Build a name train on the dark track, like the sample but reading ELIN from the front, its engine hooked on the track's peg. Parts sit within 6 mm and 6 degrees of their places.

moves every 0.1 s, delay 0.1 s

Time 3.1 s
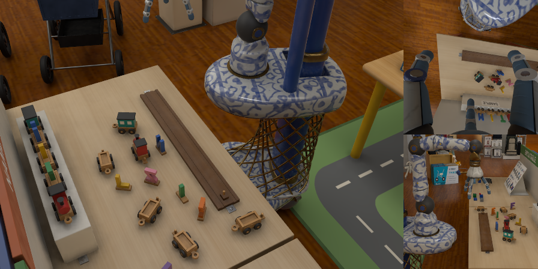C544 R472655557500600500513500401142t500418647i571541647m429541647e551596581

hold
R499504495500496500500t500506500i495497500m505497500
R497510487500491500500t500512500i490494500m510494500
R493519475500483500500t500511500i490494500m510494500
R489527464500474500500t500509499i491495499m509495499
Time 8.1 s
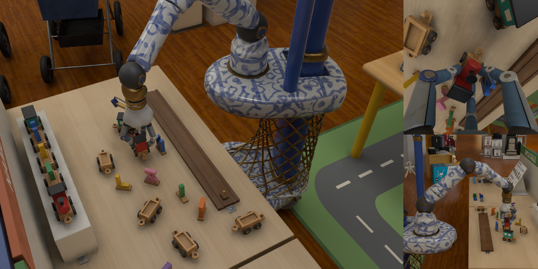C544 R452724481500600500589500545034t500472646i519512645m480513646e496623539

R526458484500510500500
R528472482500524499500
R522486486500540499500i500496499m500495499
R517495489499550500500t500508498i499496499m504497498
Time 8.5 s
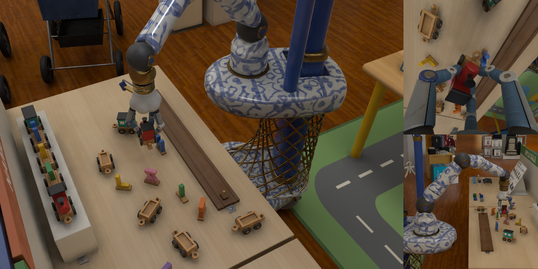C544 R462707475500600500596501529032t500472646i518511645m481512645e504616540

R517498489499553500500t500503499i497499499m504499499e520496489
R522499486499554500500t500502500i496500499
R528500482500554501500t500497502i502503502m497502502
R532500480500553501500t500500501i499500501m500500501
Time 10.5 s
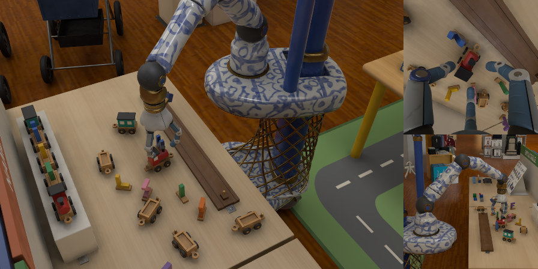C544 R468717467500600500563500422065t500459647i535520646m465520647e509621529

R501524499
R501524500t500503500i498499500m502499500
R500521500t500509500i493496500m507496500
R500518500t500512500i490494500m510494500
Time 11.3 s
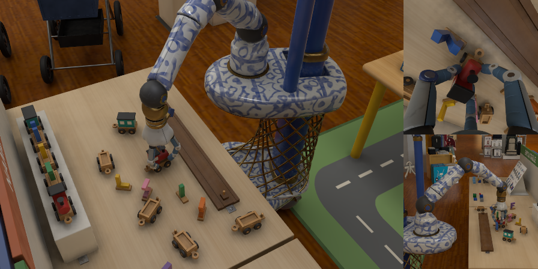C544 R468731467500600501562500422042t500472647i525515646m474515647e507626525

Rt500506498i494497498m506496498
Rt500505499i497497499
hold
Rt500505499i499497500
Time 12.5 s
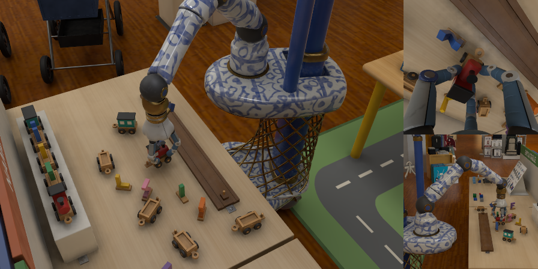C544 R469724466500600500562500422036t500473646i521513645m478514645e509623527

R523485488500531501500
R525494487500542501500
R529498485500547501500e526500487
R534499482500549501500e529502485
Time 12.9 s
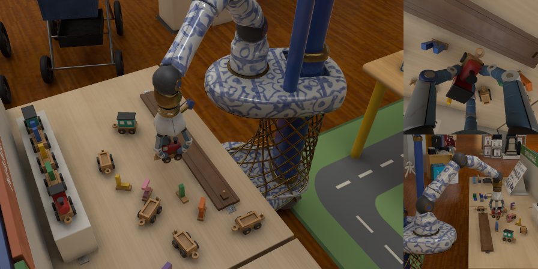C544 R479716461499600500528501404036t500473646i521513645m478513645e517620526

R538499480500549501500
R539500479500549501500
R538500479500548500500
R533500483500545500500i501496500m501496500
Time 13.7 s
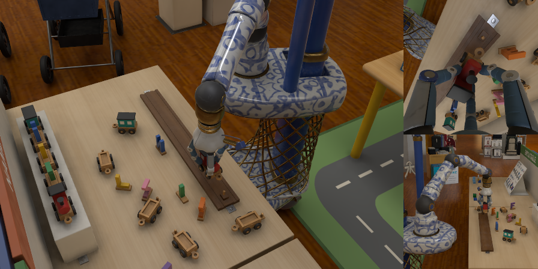C544 R505716448499600503419501442037t500472646i522513645m478513646e536624515

R505516498
R501510500
hold
hold
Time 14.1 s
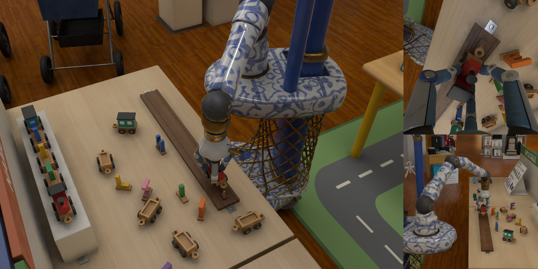C544 R509722445500600503414501450037t500472646i522513645m478513646e537626513

hold
hold
R501504497501500501500
R502509494
R502511495
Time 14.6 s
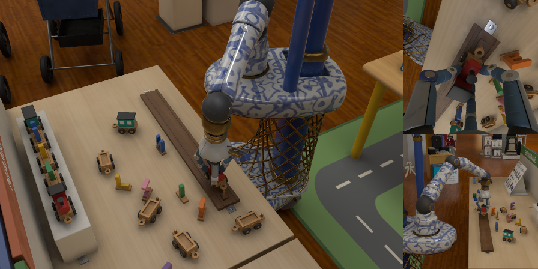C544 R509723445499600504414501449037t500472646i522513645m478513646e537627512

R501510498500501501500
R500509500
R500508500500500500500
R500505501
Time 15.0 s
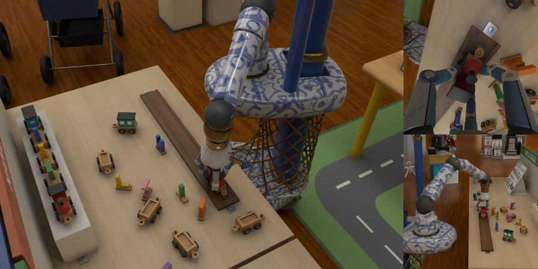C544 R510727444498600504413500450037t500472646i522513645m478513646e538630510

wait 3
R500500500t500504499i500498500
Rt500501500i500499500m500499500
Rt500499500i501500500m499500500
Rt500499500i502501500m499501500
Rt500498500m498501500
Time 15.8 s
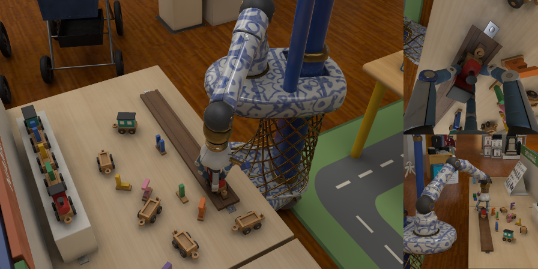C544 R510729444498600504413501450039t500471647i523513645m477514646e538630510

Rt500498500i503501500m497501500
Rt500495500i506503500m494503500
Rt500490500i513507501m489505500
Rt500491500i515508501
Ri508505501
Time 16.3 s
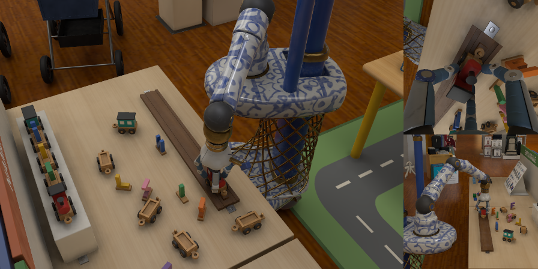C544 R510729444498600504413501450047t500467647i526515645m473516646e538630510

hold
Rt500499500i499500500m499501500
hold
hold
R500490500
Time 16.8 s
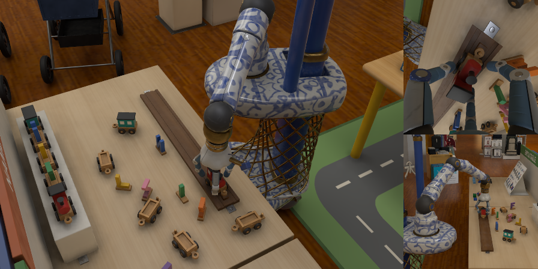C544 R510729444498600504413501450066t500459647i536521646m465520646e538630510

R500480500
R500469500
R500464500e504489508
R500468500
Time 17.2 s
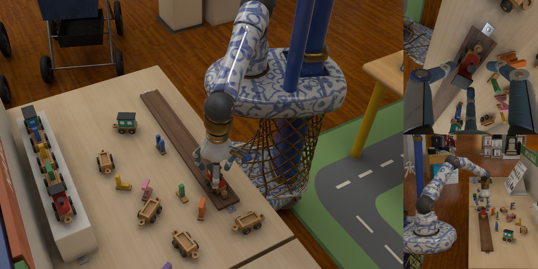C544 R510719444498600504413500450066t500459647i536521646m465520646e538627512

R500476500
R500488501
R500496500
hold
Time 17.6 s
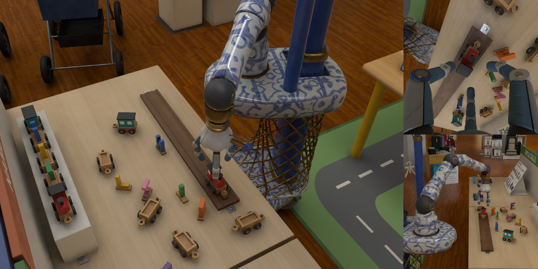C544 R510711444498600504413500450066t500459647i536521646m465520646e539624514

hold
B500501501
B501506508
B503515521
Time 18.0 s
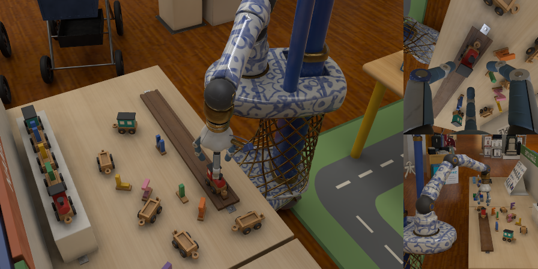C544 R510711443498600504414500450066t500459647i536521646m465520646e539625514

B506526536
B508535548
B508542557
B508546563
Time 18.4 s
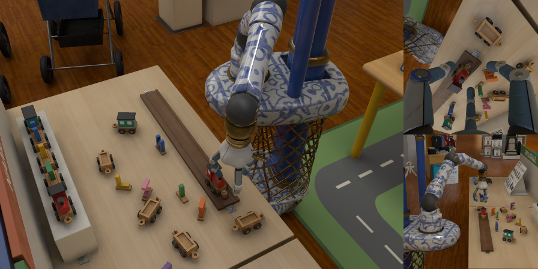C544 R525711427498600503420501440066t500459647i536521646m465520646e544625503

B508546564
B508544561
B508538553
B506530541
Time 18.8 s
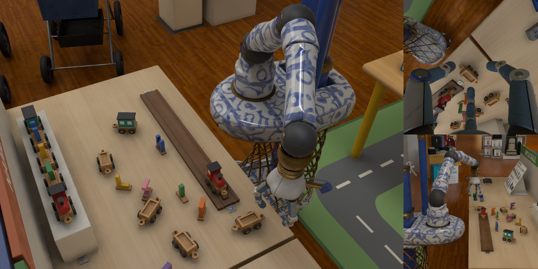C544 R550711406497600503431501428066t500459647i536521646m465520646e558625482

B504520528
B502509513
hold
hold
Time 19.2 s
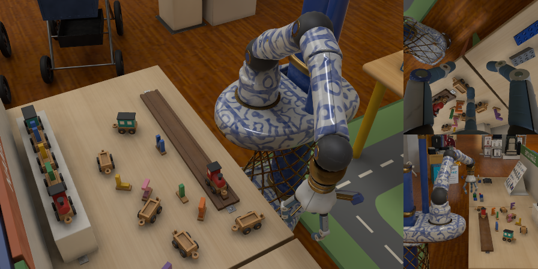C544 R565711396497600503437500422066t500459647i536521646m465520646e566625473

hold
hold
hold
R491500504500498500500t500503500i498499500m501499500
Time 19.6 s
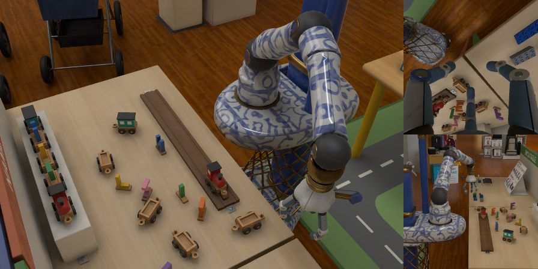C544 R564711397497600503437500422066t500459647i536521646m465520646e566625473

R480500508500495500500t500508500i493496500m506496500
R466500514500491499500t500512500i490494500m510494500
R455500519500488499500t500512500i490494500m510494500
R446500523500486500500t500506500i491495500m508495500
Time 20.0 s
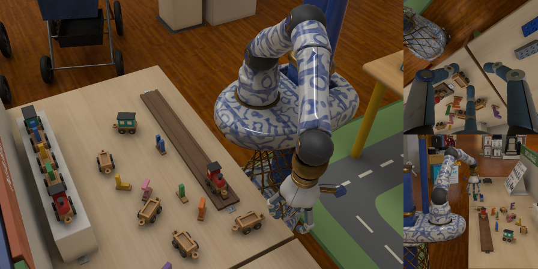C544 R554711401498600503445501417049t500469647i529517646m472516646e562621475

R441500524500485500500t500504500i496498500m504498500
R440500524500485500500i499500500m500501500
R439500525500485499500t500505499i496498499m504498499
R440500525500484499500t500501500i498499500m501499500
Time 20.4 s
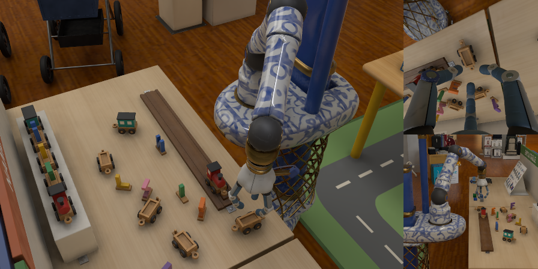C544 R529711410498600501464500407038t500474647i524514646m477514646e551615481

R439501525500484500500t500503499i497498499m503498499
R440501524500485500500t500499501i500500501m500500501
R440500524500484500500t500499500e475499506
R440500524500484500500e475502505
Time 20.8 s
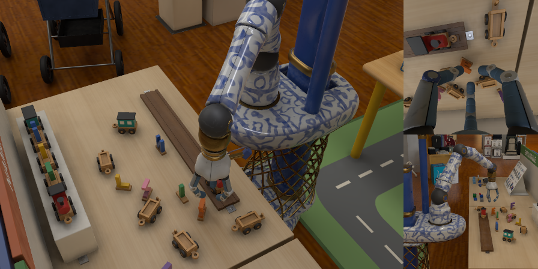C544 R504712420499600500486500401033t500476647i521513646m479512646e539612485

R440501524500484500500e472504504
R440501524500485499500e470505504
R441500524500485499500
R449501521500484500500
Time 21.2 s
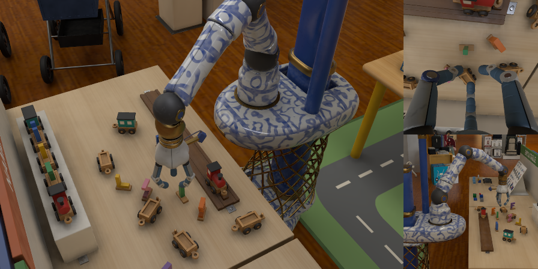C544 R481712429500600500506500400034t500475646i522513647m478513647e527613487

R458502517500485500500
R469508512500490500500
R476515510
R486520506
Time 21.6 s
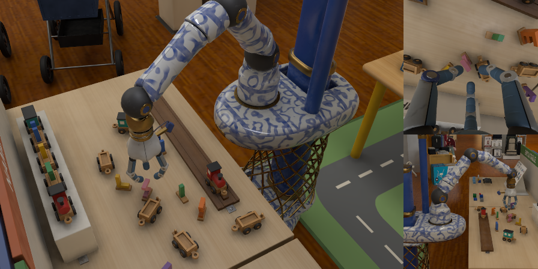C544 R461714437501600500526500404034t500475646i522513647m478513647e516617488

R494519502
R499511500
hold
hold
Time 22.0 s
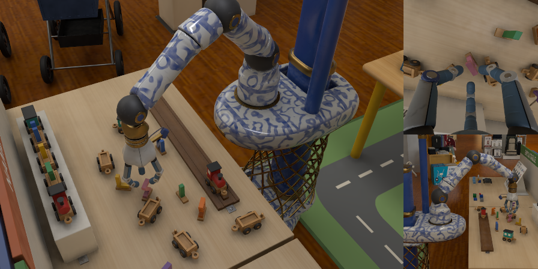C544 R459721438500600500526500404034t500475646i522513647m478513647e512620487

hold
hold
R500506500
R500512500501500501500t500502500i497498500m503498500
R500514500t500508500i492495500m508496500
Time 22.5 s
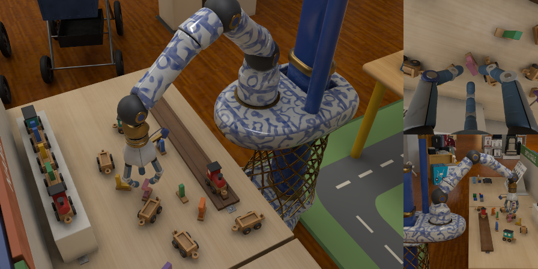C544 R459721438500600500526500403034t500475646i522513647m478513647e512620486

R501512500t500502500i498498499m502499499
R500507501t500505498i493496497m507496497
R500503500t500503500i496498500m504498500
R500500500m503498501
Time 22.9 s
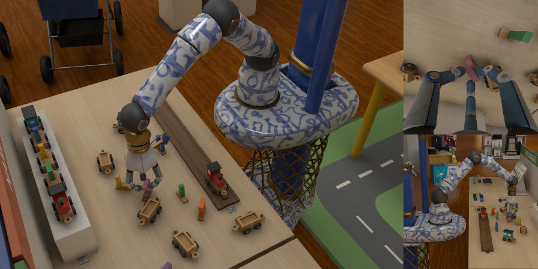C544 R459726438499600501526501403023t500480646i517509646m483510646e512622485

Rt500503501i502501501m497502501
Rt500505500
Rt500505500
Rt500501499i495497498m504498499
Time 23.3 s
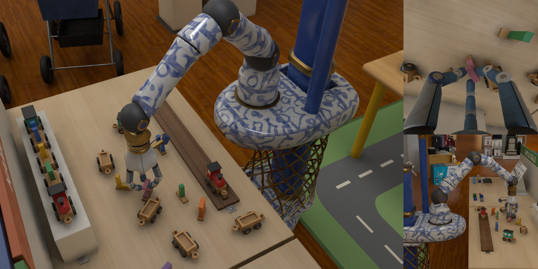C544 R459726438499600501526501403020t500483647i516510647m484509647e512622485

Rt500503498i490494496m509495497
Rm509495497
Rt500504498m506497498
Rm504500499
